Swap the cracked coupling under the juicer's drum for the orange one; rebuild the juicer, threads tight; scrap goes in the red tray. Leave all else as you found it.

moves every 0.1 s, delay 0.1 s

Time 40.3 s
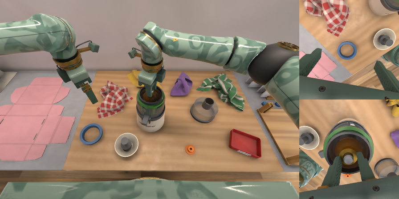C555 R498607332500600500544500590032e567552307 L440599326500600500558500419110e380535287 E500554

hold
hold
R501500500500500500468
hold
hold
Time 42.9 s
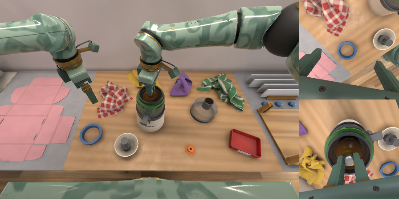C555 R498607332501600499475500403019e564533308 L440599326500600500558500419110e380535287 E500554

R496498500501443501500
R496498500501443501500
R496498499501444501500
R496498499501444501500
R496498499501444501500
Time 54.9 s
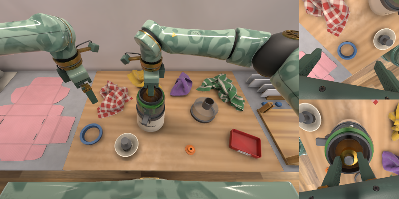C555 R498606332500600500499500600032e567546308 L440599326500600500558500419110e380535287 E500554

R500500499
R500500499500499500468
hold
hold
hold
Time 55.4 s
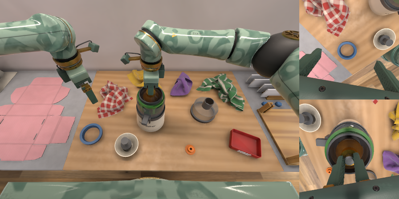C555 R498606332500600500499500600019e566546308 L440599326500600500558500419110e380535287 E500554

R500499500500497500500
R500499500500478500500
R500499500500458500500
R500499500500448500500
R499499500500446500500
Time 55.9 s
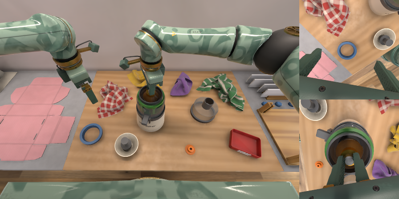C555 R498606332500600500460500592019e566544308 L440599326500600500558500419110e380535287 E500554

R499499500501446500500
R499499501501446500500
R499499501501446500500
R499499501501446500500
R499499501501445500500
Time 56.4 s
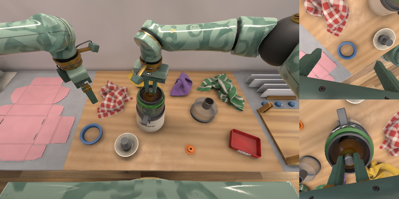C555 R498606332500600499402500519019e565539308 L440599326500600500558500419110e380535287 E500554

R498499501501445501500
R498499501501445501500
R498499501501445501500
R497499501501445501500
R497499501501445501500
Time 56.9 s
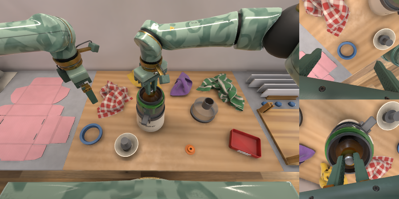C555 R498606332501600499430500429019e564534308 L440599326500600500558500419110e380535287 E500554

R497499501501445501500
R497498500500445501500
R497498500500445501500
R497498500500445501500
R497498500500446501500
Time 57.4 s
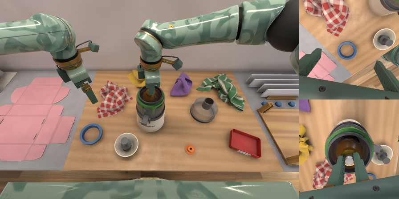C555 R498606332501600500521500402019e563530308 L440599326500600500558500419110e380535287 E500554

R496497499500446501500
R496497499501446501500
R497496499501446501500
R497496499501445501500
R497495499500445501500
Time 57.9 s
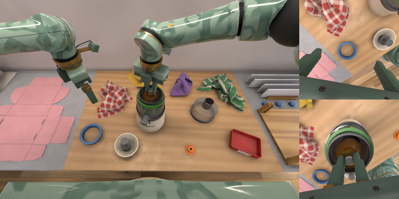C555 R498606332501600500593499462019e562527307 L440599326500600500558500419110e380535286 E500554

R497495499500445500500
R498497499500449501500
R500498499500467500500
R501498499500487500500
hold
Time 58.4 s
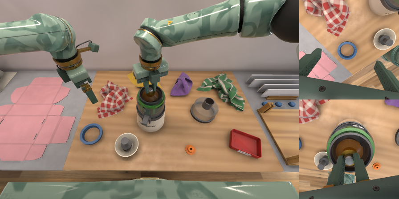C555 R498605332500600500592500539019e562525307 L440599326500600500558500419110e380535286 E500554

hold
R500488500500502500500
R500475500500504500500
R500463499501505500500
R501458498500506500500 L502499499
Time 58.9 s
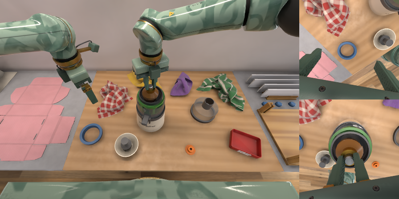C555 R498600332500600500593500537019e562522306 L440599326500600500558500419110e380535286 E500554

R503455501500507500500 L509500500500503500500
R509458504500508500500 L520501502500507500500
R526473510500509500500 L532503503500511500500
R542489516500510500500 L542504504500514500500
R550505519500510500500 L548504505500516500500
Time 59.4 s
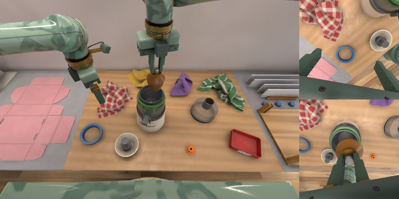C555 R505581335500600500597500523019e567511303 L450601327500600500549500413110e386536291 E500554

R548516519500510500500 L550503505500517500500
R540530515500509500500 L549504504501518500500
R532539512500508500500 L548504504501517500500
R527545510500507499500 L548504504500517500500
R526548510500507499500 L549504504500517499500
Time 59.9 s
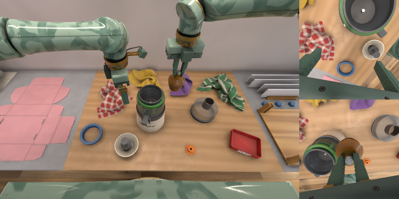C555 R525592342499600500600501508019e582518301 L473603329500600500523500403110e406538304 E500554

R525548509500507500500 L547504504501517499500
R525548508500507500500 L544503504501516500500
R521548507501507500500 L534502503500512500500
R517551506501508500500 L524501502500508499500
R510552503500508500500 L511501501501504499500
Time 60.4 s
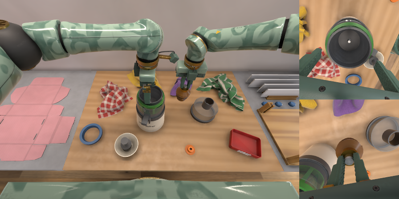C555 R537618347500600500600500495019e586533302 L496605331499600499494499400110e428541309 E500554

R504549501500507500500 L503500500
R501539500500506499500
R500526500500504500500 L499499499500500500500
R499513499501502500500
hold
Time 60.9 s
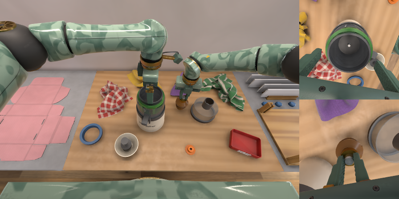C555 R541641348500600500599500483019e583548303 L499605332500600500491500400110e430542309 E500554

hold
hold
hold
hold
R500508500 L500507499
R500516500 L500515499
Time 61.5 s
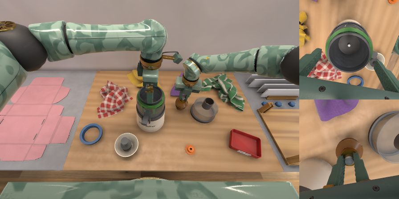C555 R540642348500600500598500483019e583549303 L499605332500600500491500400110e430542309 E500554

R500517499 L500518500
R500509500 L500515500
R500504499 L499509499
hold
hold
